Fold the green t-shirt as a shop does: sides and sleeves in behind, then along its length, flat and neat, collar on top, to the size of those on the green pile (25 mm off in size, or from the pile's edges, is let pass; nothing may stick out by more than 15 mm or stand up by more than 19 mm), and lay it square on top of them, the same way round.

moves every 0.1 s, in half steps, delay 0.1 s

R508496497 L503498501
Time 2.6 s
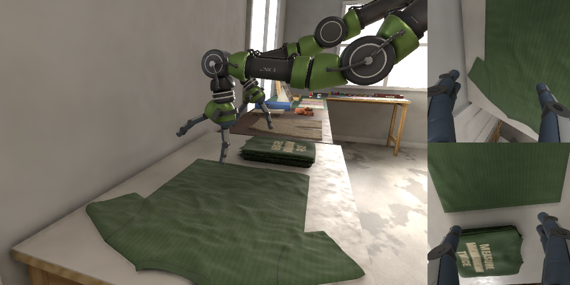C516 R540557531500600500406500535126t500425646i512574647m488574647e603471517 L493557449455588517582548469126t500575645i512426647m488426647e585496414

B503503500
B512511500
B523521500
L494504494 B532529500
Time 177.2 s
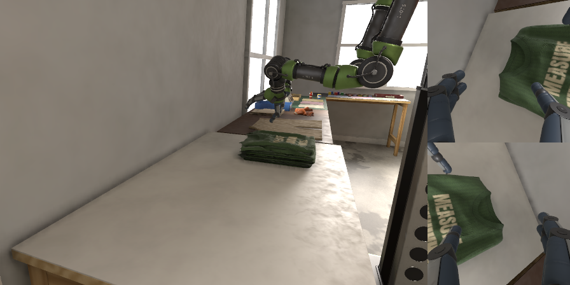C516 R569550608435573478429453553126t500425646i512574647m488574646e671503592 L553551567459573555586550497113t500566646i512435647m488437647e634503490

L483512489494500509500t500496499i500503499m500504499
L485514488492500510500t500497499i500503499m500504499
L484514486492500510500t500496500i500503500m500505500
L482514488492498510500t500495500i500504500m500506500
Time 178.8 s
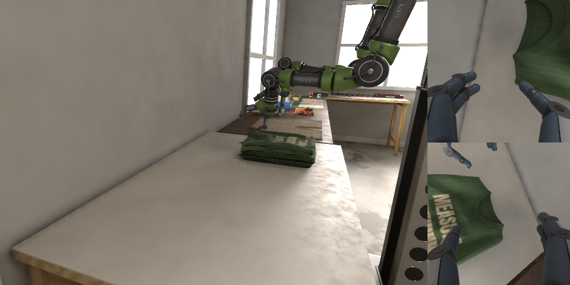C516 R569550608435573478429453553126t500425646i512574647m488574646e671503592 L540563559443571542574566488068t500543645i512455647m488461646e631502491

L482524488492500510500t500495500i500505500m500505500
L482524488492500510500t500495500i500505500m500505500
L481526486492502510500t500495500i500505500m500505500
L482526488491500508500t500495500i500505500m500505500
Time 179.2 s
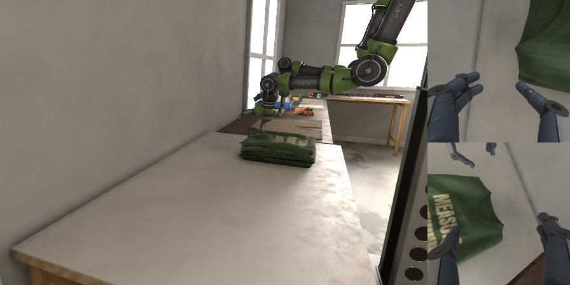C516 R569550608435573478429453553126t500425646i512574647m488574646e671503592 L537568558439569539569570484057t500538645i512461647m488467646e630502492

L482528488491500508500t500495500i500505500m500505500
L483528489492500510500t500495500i500505500m500505500
L485528488492502510500t500495500i500505500m500504500
L486528490492502510500t500495500i500505500m500504500
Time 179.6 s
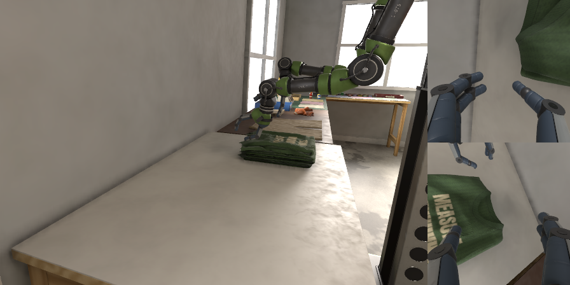C516 R569550608435573478429453553126t500425646i512574647m488574646e671503592 L533573555436568536566573480045t500532645i512466647m488472646e628501494

L490526492492500510500t500495500i500505500m500504500
L491526494492500510500t500495500i500505500m500504500
L493526497494500509500t500495500i500505500m500504500
L496526498494500506500t500495500i500505500m500504500
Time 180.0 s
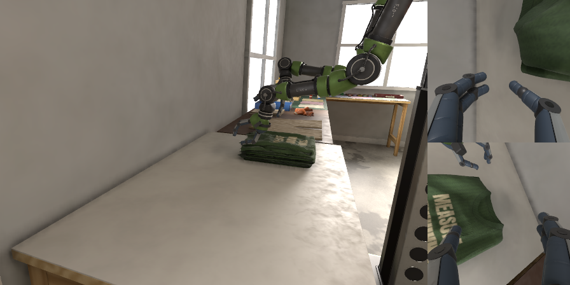C516 R569550608435573478429453553126t500425646i512574647m488574646e671503592 L530578554432565533561576476034t500526645i512472647m488477646e627501495

L499524498t500495500i500505500m500504500
L499522498t500495500i500505500m500504500
L499522498t500495500i500505500m500504500
L499522498t500495500i500505500m500504500
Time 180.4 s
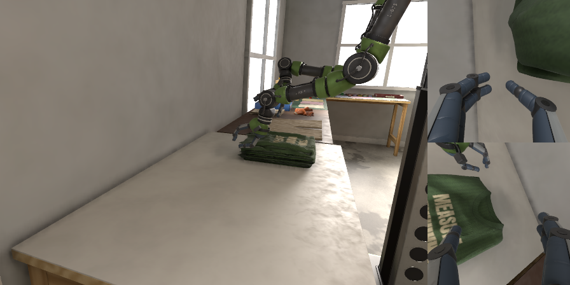C516 R569550608435573478429453553126t500425646i512574647m488574646e671503592 L529583554430564531559576474023t500520645i512477647m488481646e625500496

L500520500t500495500i500505500m500504500
L500518500t500495500i500505500m500504500
L500514500t500495500i500505500m500504500
L502512499t500495500i500505500m500504500
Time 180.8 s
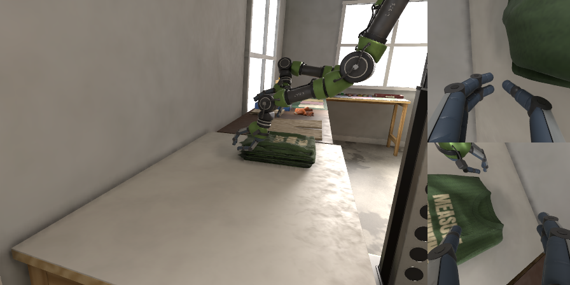C516 R569550608435573478429453553126t500425646i512574647m488574646e671503592 L529587554430564531559576474012t500514645i512483647m488486646e622499498

L502510499t500495500i500505500m500504500
L502508499t500495500i500505500m500504500
L502506499t500496500i500505500m500504500
Lt500497500i500505500m500505500
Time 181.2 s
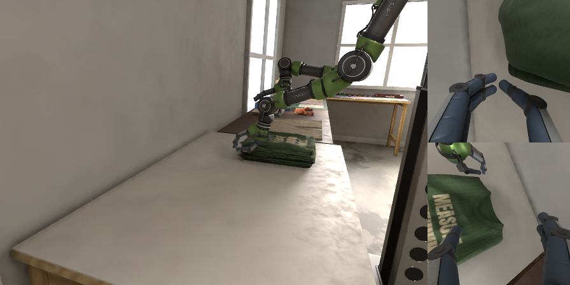C516 R569550608435573478429453553126t500425646i512574647m488574646e671503592 L529589554430564531559577474001t500508646i512489647m488490646e621499499

Li500506500m500505500
Lt500496498i500503498m500502499
Lt500486493i500510495m500510495
Lt500476485i500518490m500518490
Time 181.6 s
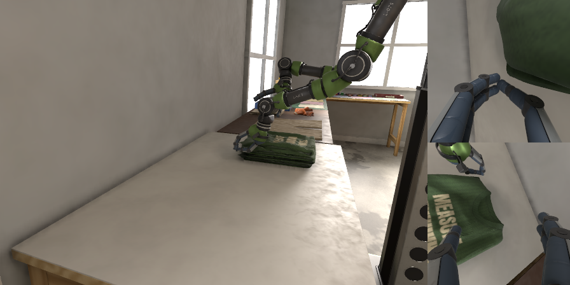C516 R569550608435573478429453553126t500425646i512574647m488574646e671503592 L529590554430565531559576474000t500505645i512494647m488495647e621499499

Lt500474483i500521489m500521489
Lt500482489i500515493m500515493
Lt500490494i500509496m500509496
L503500501t500497498i500503498m500503498
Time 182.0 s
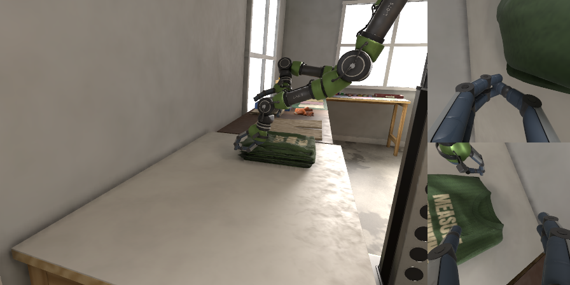C516 R569550608435573478429453553126t500425646i512574647m488574646e671503592 L529589554430565531559576474000t500499642i512497645m488498645e621499499

L505502504t500503501i500498500m500498500
L504502507t500504501i500497501m500497501
L505502508
L505502508
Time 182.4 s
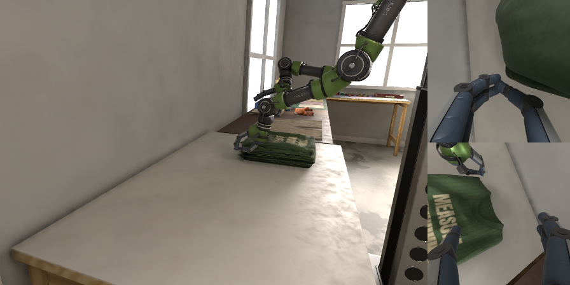C516 R569550608435573478429453553126t500425646i512574647m488574646e671503592 L529590555430564531559576474000t500502643i512495645m488495646e621498499

L505502508
L505500508t500502501
L505500508
L505500508
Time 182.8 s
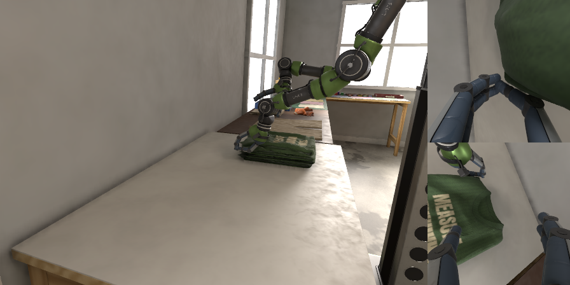C516 R569550608435573478429453553126t500425646i512574647m488574646e671503592 L530590557430564531559576474000t500502643i512495646m488495646e620498500

L505500508t500496498i500503498m500503498
L507500510t500484490i500513493m500513493
L505498508t500474482i500521488m500521488
L505498508t500475482i500522487m500522487
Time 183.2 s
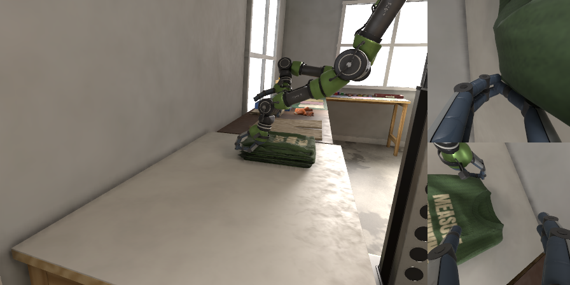C516 R569550608435573478429453553126t500425646i512574647m488574646e671503592 L531591559430565531559576474000t500499641i512496644m488497645e620498501

Lt500477484i500521488
hold
Li500519489m500519489
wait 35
L500498496t500480487i500517490m500518490
L500498493t500492495i500508496m500508496
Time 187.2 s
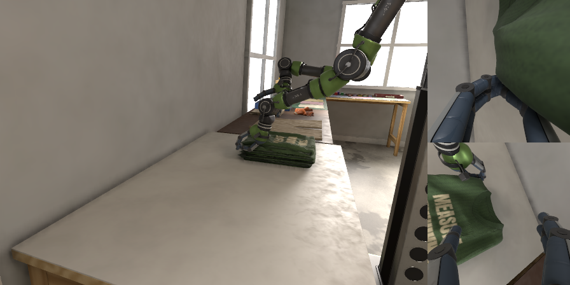C516 R569550608435573478429453553126t500425646i512574647m488574646e671503592 L531591560430565531559576474000t500496640i512499643m488499643e620497502

L497498488t500510503i500494501m500494501
L497496485t500519505i500487503m500487503
L496496483
L496494483
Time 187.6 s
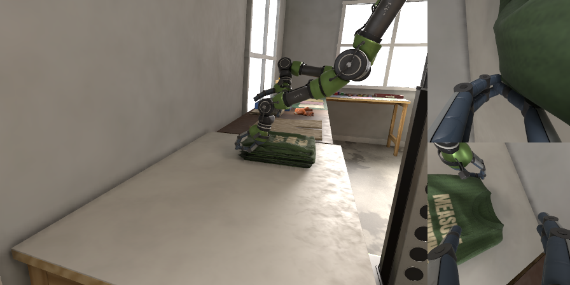C516 R569550608435573478429453553126t500425646i512574647m488574646e671503592 L530591558430564531559576474000t500500641i512496644m488496644e620498501

L499492487m500495501
L501486490
L506478494
L511468495i500499500
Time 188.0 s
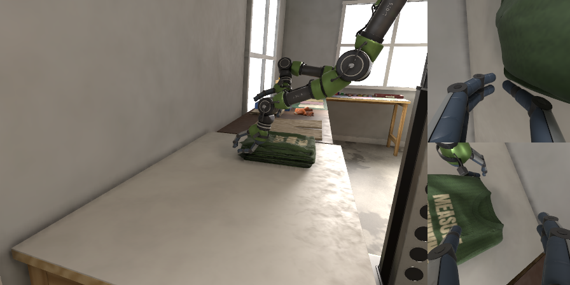C516 R569550608435573478429453553126t500425646i512574647m488574646e671503592 L530589556430565531559576474012t500515645i512486646m488486647e621498500

L516462495
L519458492
L522462493501498502500
L523466495500496504500
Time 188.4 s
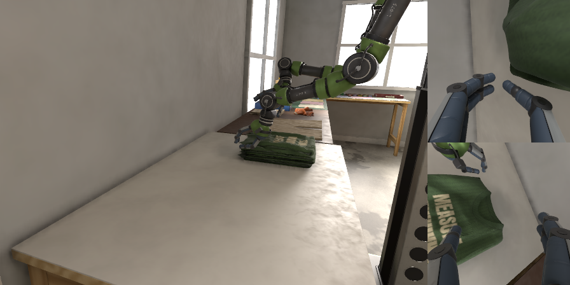C516 R569550608435573478429453553126t500425646i512574647m488574646e671503592 L532583555430565531559576474013t500515645i512486646m488485647e626500496

L529472498502494506500
L535472503502494506500
L542474506503492505500
L546478508503492505500
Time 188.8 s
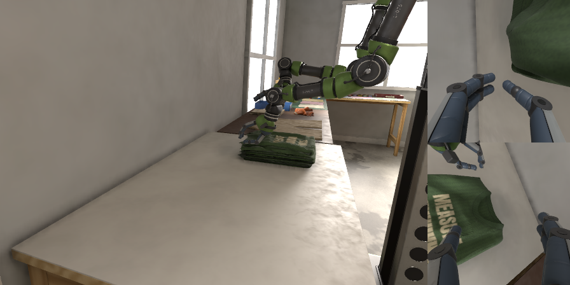C516 R569550608435573478429453553126t500425646i512574647m488574646e671503592 L536578555428563529558578476013t500515645i512485646m488485647e632502493

L547484510503492508500
L546488508502492506500
L542494506
L538496507501498502500
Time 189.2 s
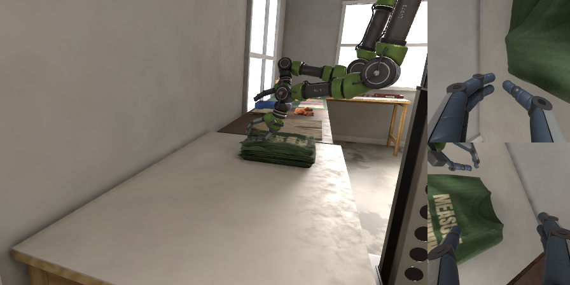C516 R569550608435573478429453553126t500425646i512574647m488574646e671503592 L544575556424560526556580480013t500515645i512485646m488485647e639504489

L535502503
L532504505
L528506503
L525506503
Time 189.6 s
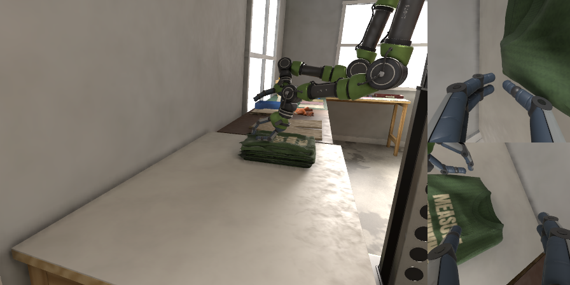C516 R569550608435573478429453553126t500425646i512574647m488574646e671503592 L551575557423559526556581481013t500515645i512485646m488485647e642504487

L520506501
L514506500
L509506499
L504508500
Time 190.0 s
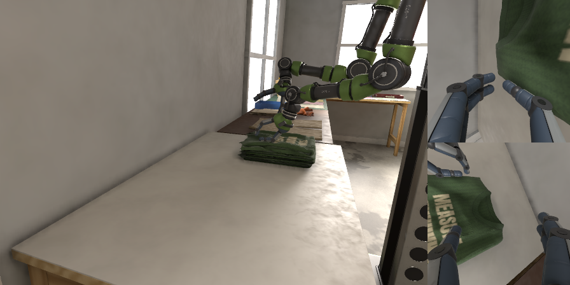C516 R569550608435573478429453553126t500425646i512574647m488574646e671503592 L554576558423559526556581481013t500515645i512485646m488485647e643504486

L502512499
L502516499
L502518499
L503520498
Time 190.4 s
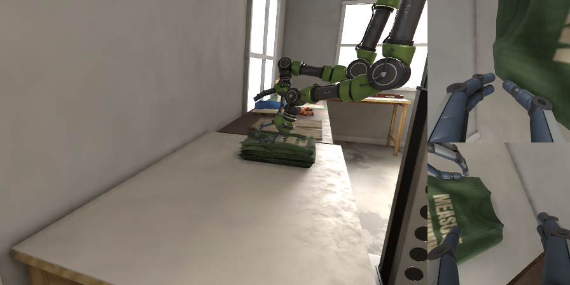C516 R569550608435573478429453553126t500425646i512574647m488574646e671503592 L555578558423559526556581481013t500515645i512485646m488485647e643504486

L503520498
L503520498
L503520498
L503520498
